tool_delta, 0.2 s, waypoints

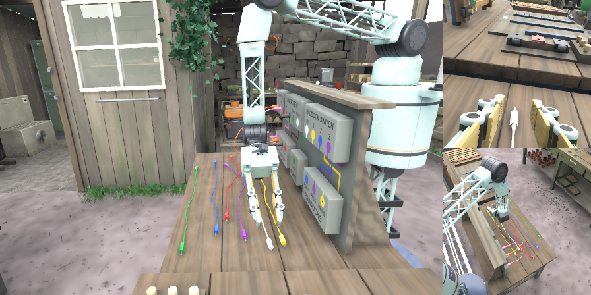R 117 424 630, 1 50 -87, -100 0 -1, 44. Camera 494, -1 32 95, 100 4 0

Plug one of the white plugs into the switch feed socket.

R497500504499499500500
